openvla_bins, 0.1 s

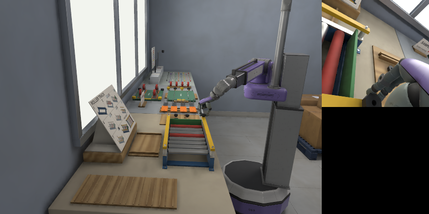R 281 49 1587, -1 96 29, -85 -16 49, 20, tips 7 29 121, 25 64 123, 5 64 123, -8 28 64, -17 31 56. Base. Camera 633, 1 -96 -29

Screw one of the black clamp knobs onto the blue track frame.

128 128 128 128 126 127 54 126 125 129 128 130 128 128 130 129 128 128 128 128 128 128 128 128 128
